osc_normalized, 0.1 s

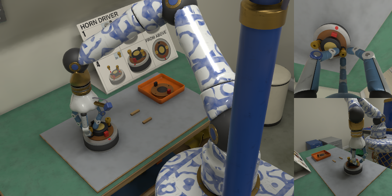R 516 130 90, 0 0 -100, 17 99 0, 24, tips 0 -20 146, 17 10 147, -18 10 147. Base. Camera -289 537 834, 63 -51 -59, -66 -75 -5

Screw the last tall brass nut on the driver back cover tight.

[0.000, 0.000, 0.000, 0.000, 0.000, 0.351, 0.66, 0.000, 0.000, 0.000, 0.000, 0.000, 0.000, 0.000, 0.000, 0.000, 0.000, 0.000, 0.000]
